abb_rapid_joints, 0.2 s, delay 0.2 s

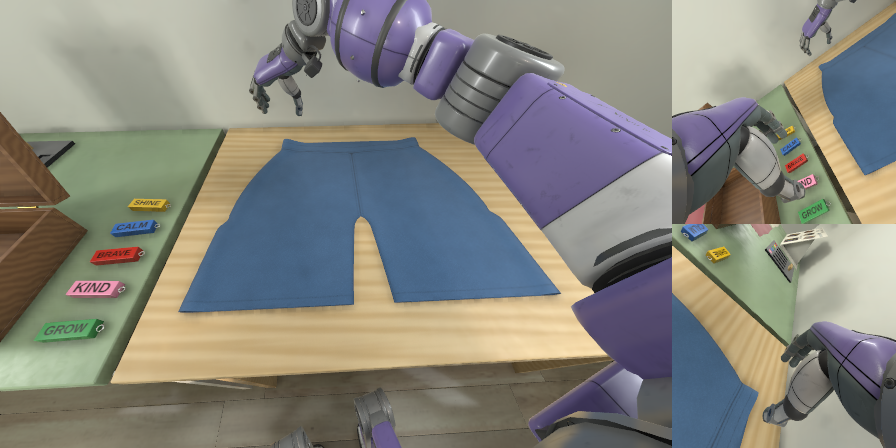R joints 122 25 -76 55 89 -56 -40, 743 -111 126, 31 -11 -94, 49 87 6, 68, tips 15 5 124, 21 88 126, 4 88 125, -12 88 122. L joints 138 77 -66 130 95 -87 37, 419 239 246, 0 0 -100, -95 30 0, 68, tips 15 -5 124, 21 -88 126, 4 -88 125, -12 -88 122. Torso joints 303. Base. Head -22 52. Camera 188 -28 377, 57 -23 -79, -37 -93 0
T_ROB_R: MoveAbsJ [122.2,25.3,-75.9,55.3,89.1,-56.4,-39.6], vmax, fine, tool0;
T_ROB_R: g_MoveTo 67.6;
T_ROB_R: Set_thumb [15.2,5.2,124.4];
T_ROB_R: Set_index [21.0,87.6,125.6];
T_ROB_R: Set_middle [4.1,88.0,125.3];
T_ROB_R: Set_ring [-12.4,88.0,121.7];
T_ROB_L: MoveAbsJ [138.4,77.3,-65.9,130.0,94.8,-87.2,37.3], vmax, fine, tool0;
T_ROB_L: g_MoveTo 67.5;
T_ROB_L: Set_thumb [15.2,-5.2,124.4];
T_ROB_L: Set_index [20.9,-87.6,125.6];
T_ROB_L: Set_middle [4.1,-87.9,125.3];
T_ROB_L: Set_ring [-12.4,-88.1,121.6];
Set_torso [302.6];
Set_base [0.0,0.0,0.0];
Set_head [-22.0,52.0];

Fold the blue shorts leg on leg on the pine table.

T_ROB_R: MoveAbsJ [121.0,24.5,-75.5,53.3,89.4,-55.9,-41.2], vmax, fine, tool0;
T_ROB_R: g_MoveTo 52.1;
T_ROB_R: Set_thumb [15.2,13.0,124.4];
T_ROB_R: Set_index [20.9,80.8,125.6];
T_ROB_R: Set_middle [4.1,80.5,125.4];
T_ROB_R: Set_ring [-12.4,81.4,121.7];
T_ROB_L: MoveAbsJ [133.6,77.8,-66.1,129.5,99.1,-79.4,22.9], vmax, fine, tool0;
T_ROB_L: g_MoveTo 40.6;
T_ROB_L: Set_thumb [15.7,-20.5,123.5];
T_ROB_L: Set_index [20.9,-76.1,125.1];
T_ROB_L: Set_middle [4.1,-78.0,124.9];
T_ROB_L: Set_ring [-12.4,-77.7,121.6];
Set_base [-0.1,-0.1,0.0];
